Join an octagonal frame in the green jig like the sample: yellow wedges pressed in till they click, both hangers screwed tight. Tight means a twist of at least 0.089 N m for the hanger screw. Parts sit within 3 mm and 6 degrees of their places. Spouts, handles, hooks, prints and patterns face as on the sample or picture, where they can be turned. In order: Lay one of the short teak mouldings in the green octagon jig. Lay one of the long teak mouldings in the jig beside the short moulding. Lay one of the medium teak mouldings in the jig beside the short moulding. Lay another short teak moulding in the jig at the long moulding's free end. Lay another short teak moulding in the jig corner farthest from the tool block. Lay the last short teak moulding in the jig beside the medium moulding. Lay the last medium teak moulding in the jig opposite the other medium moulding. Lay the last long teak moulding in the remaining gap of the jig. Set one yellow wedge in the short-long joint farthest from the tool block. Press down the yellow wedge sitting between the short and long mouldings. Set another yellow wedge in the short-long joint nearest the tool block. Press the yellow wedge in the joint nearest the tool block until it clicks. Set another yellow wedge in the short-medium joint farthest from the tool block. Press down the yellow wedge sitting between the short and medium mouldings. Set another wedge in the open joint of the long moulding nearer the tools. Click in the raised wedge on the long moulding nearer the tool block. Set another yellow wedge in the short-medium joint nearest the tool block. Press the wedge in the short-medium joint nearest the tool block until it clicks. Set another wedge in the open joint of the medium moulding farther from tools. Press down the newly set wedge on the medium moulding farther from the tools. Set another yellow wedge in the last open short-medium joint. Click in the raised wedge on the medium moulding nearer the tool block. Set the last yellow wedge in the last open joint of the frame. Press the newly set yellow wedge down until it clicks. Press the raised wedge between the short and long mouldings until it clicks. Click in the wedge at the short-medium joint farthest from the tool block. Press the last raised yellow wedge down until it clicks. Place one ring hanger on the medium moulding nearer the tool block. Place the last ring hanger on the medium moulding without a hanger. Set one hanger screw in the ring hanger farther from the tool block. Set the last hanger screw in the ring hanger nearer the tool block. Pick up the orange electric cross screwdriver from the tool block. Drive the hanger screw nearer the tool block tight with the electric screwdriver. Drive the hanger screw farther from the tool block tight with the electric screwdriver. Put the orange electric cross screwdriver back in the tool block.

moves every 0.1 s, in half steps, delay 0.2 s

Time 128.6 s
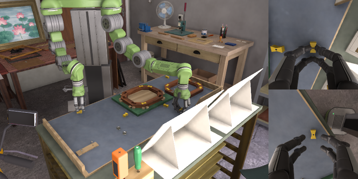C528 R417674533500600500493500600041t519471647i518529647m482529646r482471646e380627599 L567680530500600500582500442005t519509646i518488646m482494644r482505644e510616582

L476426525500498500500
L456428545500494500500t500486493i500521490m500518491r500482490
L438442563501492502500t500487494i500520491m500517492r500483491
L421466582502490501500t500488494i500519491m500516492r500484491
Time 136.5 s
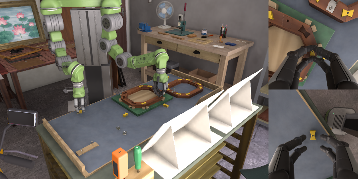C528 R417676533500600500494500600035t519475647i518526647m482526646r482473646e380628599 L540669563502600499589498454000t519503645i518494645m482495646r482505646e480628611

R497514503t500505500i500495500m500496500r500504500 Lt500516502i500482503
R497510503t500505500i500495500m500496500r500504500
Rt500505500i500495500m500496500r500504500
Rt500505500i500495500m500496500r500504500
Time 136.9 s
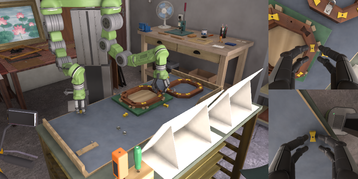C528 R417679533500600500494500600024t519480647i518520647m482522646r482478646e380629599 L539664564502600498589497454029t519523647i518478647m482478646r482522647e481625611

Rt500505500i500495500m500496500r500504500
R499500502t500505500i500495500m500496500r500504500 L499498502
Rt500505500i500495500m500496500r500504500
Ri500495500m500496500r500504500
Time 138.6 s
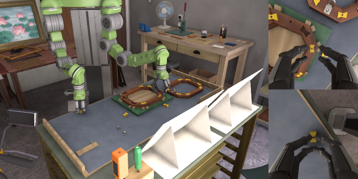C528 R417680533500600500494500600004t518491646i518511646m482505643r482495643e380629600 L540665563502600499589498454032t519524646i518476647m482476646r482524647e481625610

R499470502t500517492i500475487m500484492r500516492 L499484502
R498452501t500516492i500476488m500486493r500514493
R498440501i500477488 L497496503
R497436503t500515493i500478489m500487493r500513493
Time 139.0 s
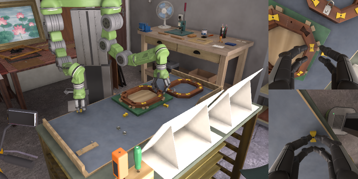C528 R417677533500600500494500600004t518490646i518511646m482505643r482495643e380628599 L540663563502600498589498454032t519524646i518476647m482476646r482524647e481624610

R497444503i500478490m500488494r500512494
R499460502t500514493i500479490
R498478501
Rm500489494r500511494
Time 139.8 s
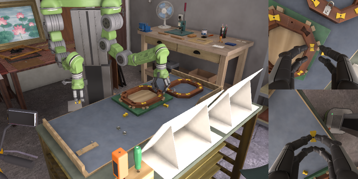C528 R417662533500600500494500600005t518490646i518511647m482505643r482494643e381621598 L540663563502600499589498454032t519524646i518476647m482476646r482524647e481624610

B500498517
B501496528
B501495537
B501494547
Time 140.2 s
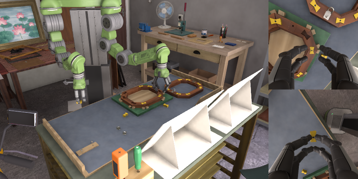C528 R420662533500600500491500600005t518490646i518511647m482505643r482494643e381621597 L542663567502600499590498457032t519524646i518476647m482476646r482524647e481624612

B501493554
B502492562
B502491568
B502490574
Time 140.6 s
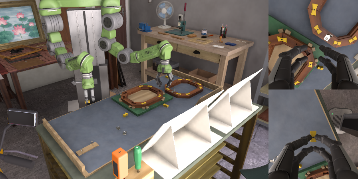C528 R433662535500600500478500597005t518490646i518511647m482505643r482494643e386621593 L549663585502600499595498469032t519524646i518476647m482476646r482524647e483624620

B502489579
B502489583
L497498503499500498500 B502489585
B502489586
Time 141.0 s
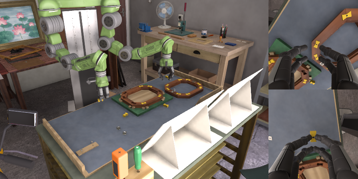C528 R453662541500600500457500590005t518490646i518511647m482505643r482494643e393621588 L555663615502600499600498490032t519524646i518476647m482476646r482524647e483624634

B503489587
B503489586
B502489583
L498498499 B502489580
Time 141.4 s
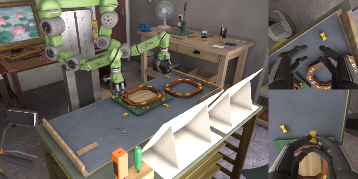C528 R473662553500600500436500577005t518490646i518511647m482505643r482494643e404621584 L554663650503600500599497515032t519524646i518476647m482476646r482524647e479624651

B502490576
B502491571
B501492564
B501492557
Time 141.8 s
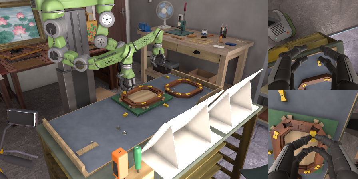C528 R488662568500600500421500561005t518490646i518511647m482505643r482494643e414621582 L546663680503600501593497537032t519524646i518476647m482476646r482524647e473624665

B501493549
B501495541
B501496531
B501497522
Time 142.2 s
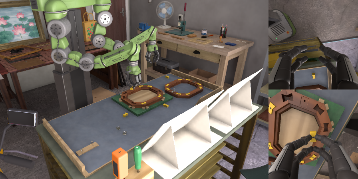C528 R497662580500600500412500548005t518490646i518511647m482505643r482494643e422621583 L536663700503600501586497551032t519524646i518476647m482476646r482524647e465624674

B500498511
hold
hold
hold
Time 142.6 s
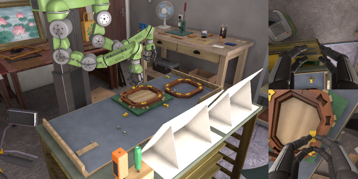C528 R499662584500600500410500543005t518490646i518511647m482505643r482494643e425621584 L532663706503600501583497555032t519524646i518476647m482476646r482524647e462624678

hold
R497492490500510500500 L504490491t500503500i500497500m500497500r500503500
R498488478500522500500 L511484478t500504500i500495500m500495500r500505500
R499488459500542500500 L522486461t500504500i500496500r500504500e516486491
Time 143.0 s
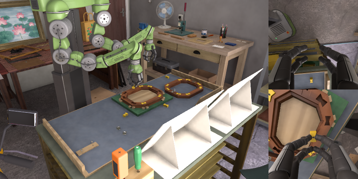C528 R499662584500600500410500544005t518490646i518511647m482505643r482494643e425621584 L532663706503600501583497555032t519524646i518476647m482476646r482524647e462624678

R498494440500562500500e505498480 L535494440498498501500e522488490
R498498418500584500500e503498472 L550498418
R497502399500602500500e506496467 L560498403500498500500
R499500390498614501500 L568498392500496500500
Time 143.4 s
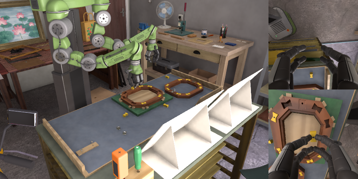C528 R499661575500600500430500571005t518490646i518511647m482505643r482494643e426620581 L538661697502600501583498556040t519528646i518472647m482472647r482528647e465622676

R500498388498616501500 L571498389498496501500
R499498399498606499500 L571498389
R498500416499590498500e511496466 L568502392498498501500
R497510437500568500500 L560514403498496501500
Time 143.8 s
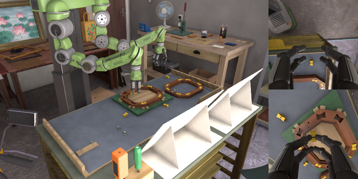C528 R500661553499600500501500600005t518490646i518511647m482505643r482494643e428620573 L552661675501600501582499558040t519528646i518472647m482471647r482528647e476621671

R496520455500548500500 L550530418
R496524476498526501500 L537544438
R497520490498510499500 L525550456
R498510499 L513542478
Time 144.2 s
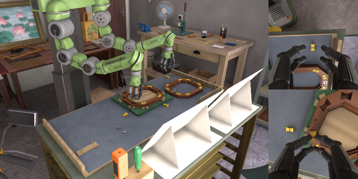C528 R500664541499600501545500590005t518490646i518511647m482505643r482494643e430621568 L564666656499600501581500559041t519528646i518472647m482471647r482528647e489620664

R496504501 L504528493
R496498501500500500500 L498512501
hold
hold
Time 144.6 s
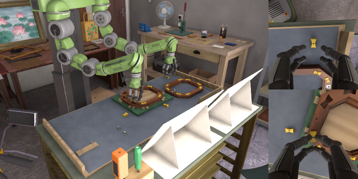C528 R500666540500600500546500589005t518490646i518511647m482505643r482494643e430623567 L567673652500600500581500559041t519528646i518472647m482471647r482528647e491623661

hold
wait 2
L496498501
hold
hold
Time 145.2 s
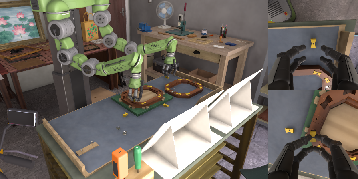C528 R500666540500600500546500589005t518490646i518511647m482505643r482494643e430623567 L567674652500600500581500559041t519528646i518472647m482471647r482528647e491623662

hold
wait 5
R498510501
R498520501
R498518501
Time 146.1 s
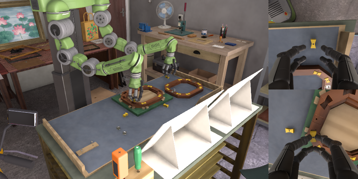C528 R500666540500600500546500589005t518490646i518511647m482505643r482494643e430623567 L567674652500600500581500559041t519528646i518472647m482471647r482528647e491623662

R500508500
R500504500500502500500
R498502499
R498504499
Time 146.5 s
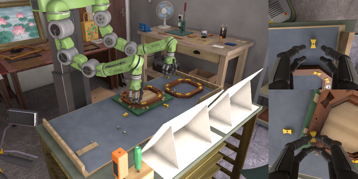C528 R500669540499600500546500589005t518490646i518511647m482505643r482494643e430625567 L567674652500600500581500559041t519528646i518472647m482471647r482528647e491623662

R496506499
hold
R498504501
hold
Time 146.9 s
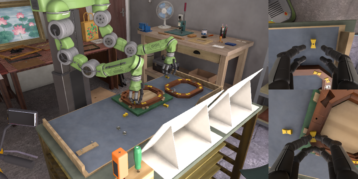C528 R500670540499600500547500588005t518490646i518511647m482505643r482494643e430625567 L567674652500600500581500559041t519528646i518472647m482471647r482528647e491623662

hold
R496500499
hold
Rt500511496i500483493m500491496r500509496
R498502501t500504499i500494498m500497499r500503499
Rt500499500i500501500m500501500r500499500
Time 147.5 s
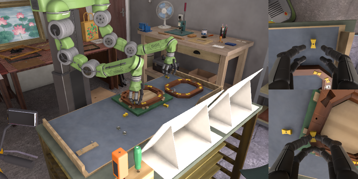C528 R500671540499600500547500588005t518490646i518511646m482505643r482494643e430625567 L567674652500600500581500559041t519528646i518472647m482471647r482528647e491623662

Rt500499500m500501500r500499500
R496504499t500498500i500502500m500502500r500498500
Rt500498500i500503500m500502500r500498500
R496502499t500496500i500504500m500503500r500497500
R496494499t500495500i500505500m500502500r500498500
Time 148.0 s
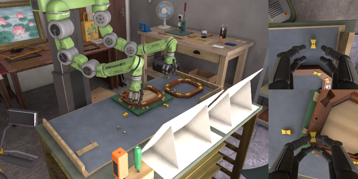C528 R500671540499600500547500588008t518489647i518513646m482508644r482492644e430625567 L567674652500600500581500559041t519528646i518472647m482471647r482528647e491623662

R498488501t500495500
R498488501m500502500r500498500
Rt500499500i500500501m500504501r500496501
Ri500499500m500505502r500495502
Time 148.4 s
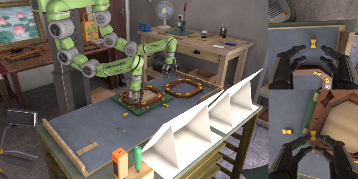C528 R500670540499600500547500588017t518484646i518517646m482510644r482490644e430625567 L567674652500600500581500559041t519528646i518472647m482471647r482528647e491623662

Rm500505502
R496498499t500502500i500497500m500501502r500499502
R490498503t500505500i500495500m500498501r500502501
R483496507499500498500m500497501r500503501
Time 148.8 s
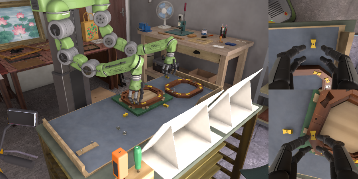C528 R500669540499600500547500588017t518483646i518517647m482515646r482485646e430625567 L567674652500600500581500559041t519528646i518472647m482471647r482528647e491623662

R478496510501498498500t500505500i500495500m500495500r500505500
R478498510t500505500i500495500m500495500r500505500
R485502504t500505500i500495500m500495500r500505500
R492506502t500505500i500495500m500495500r500505500
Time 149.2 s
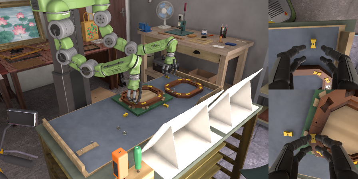C528 R497669542500600500546500589007t518489646i518512647m482511647r482489647e427626569 L567674652500600500581500559041t519528646i518472647m482471647r482528647e491623662

R498512499t500505500i500495500m500495500r500505500
R498518501t500504498i500493497m500493497r500507497
R496524499t500516492i500476487m500477487r500523487
R496534499t500528482i500461472m500461472r500539472
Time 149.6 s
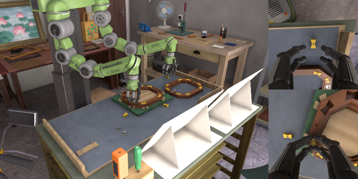C528 R496670542501600500546499589000t519494647i518507647m482507647r482493647e426627569 L567674652500600500581500559041t519528646i518472647m482471647r482528647e491623662

R496538499t500533476i500455462m500455462r500545462
R496540499501500502500m500456463
R496538499
Rt500531478i500456464r500543463
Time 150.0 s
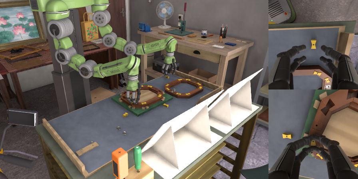C528 R496671542501600500546500589000t519496645i518505645m482504645r482496645e426627569 L566673653501600500581500559041t519528646i518472647m482471647r482528647e491623662

hold
hold
R496506499500500500500t500527482i500460470m500461469r500539469 L502510499501498502500t500495500i500505500m500505500r500495500
R498478499t500510493i500481488m500481487r500519487 L501520502
R499462498t500488500i500508499m500508499r500492499 L501520502i500505500m500505500r500495500
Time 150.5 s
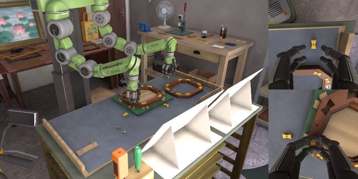C528 R496671542501600500546500589000t519496645i518505645m482504645r482496645e427627569 L567673653501600500581500559040t519528646i518472647m482471647r482528647e491623662

R498458501499500496500t500481502i500519501m500519501r500481501 L497512503t500496500i500505500m500505500r500495500
R490474503 L493510504t500496500i500505500m500505500r500495500
Ri500515503 L492514502t500496500i500505500m500505500r500495500
L496510499t500496500i500505500m500505500r500495500
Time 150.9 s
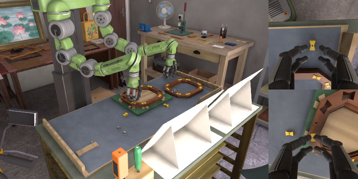C528 R497665542501600500546500589014t519483646i518514645m482514645r482486645e427625569 L568678653499600500580500560028t519522646i518478647m482477647r482522647e491625662

Lt500496500i500505500m500505500r500495500
Lt500496500i500505500m500505500r500495500
Lt500496500i500505500m500505500r500495500
Lt500496500i500505500m500505500r500495500
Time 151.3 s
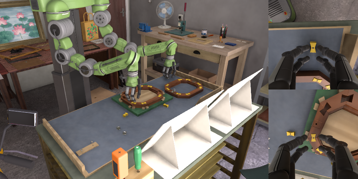C528 R496665542502600500546500589031t519477647i518523647m482523646r482477646e426624569 L567680653500600500580500560018t519517646i518484647m482483647r482516647e491625662

Lt500496500i500505500m500505500r500495500
R496498501 Lt500496500
Lt500495498i500509497m500508497r500492497
Lt500484492i500524487m500522488r500477487
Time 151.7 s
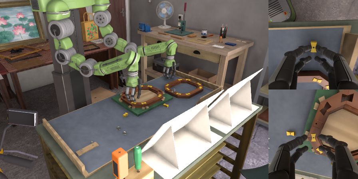C528 R496665542502600500546500589031t519477647i518524647m482523646r482477646e426624569 L567680653500600500580500560009t519513647i518488647m482489647r482511647e491625662

Lt500476486i500536477m500533479r500467478
R498498499t500497500i500503500m500503501r500497501 Lt500480489i500530482m500524485r500475484
R495492495500508500500t500495500i500505500m500505501r500495501 L496486501t500480490m500524486r500476486
R489486489500522500500m500505500r500495500 L495470497i500530482r500475485
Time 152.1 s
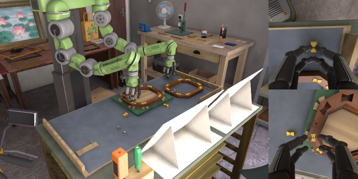C528 R497665542501600500546500589031t519476647i518524647m482523646r482477646e426624569 L567680653500600500580500560004t519511645i518491646m482495644r482505644e491625662

R482488478502544499500 L492444488i500531482m500525485
R476494467502566499500 L488426470500504500500
R469500457502588499500e490496486 L481426445500508500500e505482488
R462500446500606500500e485492483 L473442424500510500500
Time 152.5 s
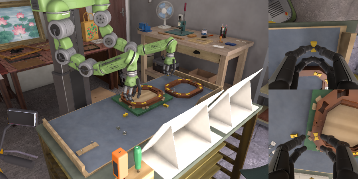C528 R494663539502600500564499577040t519472647i518528647m482528646r482472646e426624568 L566672651500600500580500560004t519511646i518491646m482495644r482505644e491624662

R459500441501618502500 L467464401500512500500i500529483m500524486
R459502441501620502500 L460484384500514500500
R462510446500610500500 L457496375498514501500
R467520455500596500500 L457498373498516501500r500476486
